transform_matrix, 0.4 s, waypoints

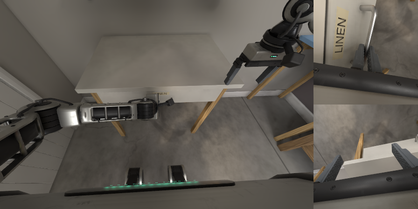R 400 -332 912, 0 -1 -100, 0 100 -1, 110. L 462 -24 706, 65 -24 -72, -74 0 -67, 10. Base. Head -3 54. Camera 113 -3 1187, 58 -3 -81, -5 -100 0
right matrix: -1.000 -0.003 -0.001 0.400 -0.003 1.000 -0.005 -0.332 0.002 -0.005 -1.000 0.912; gripper: 0.110
left matrix: -0.165 -0.743 0.648 0.462 -0.970 0.003 -0.244 -0.024 0.179 -0.669 -0.722 0.706; gripper: 0.010
base: 0.000 0.000 0.000
head: -0.051 0.950

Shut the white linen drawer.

right matrix: -1.000 -0.003 -0.002 0.400 -0.003 1.000 -0.005 -0.332 0.002 -0.005 -1.000 0.912
left matrix: -0.182 -0.740 0.647 0.464 -0.967 0.014 -0.255 -0.024 0.180 -0.672 -0.718 0.706; gripper: 0.000
base: -0.001 0.000 0.000
head: -0.052 0.949
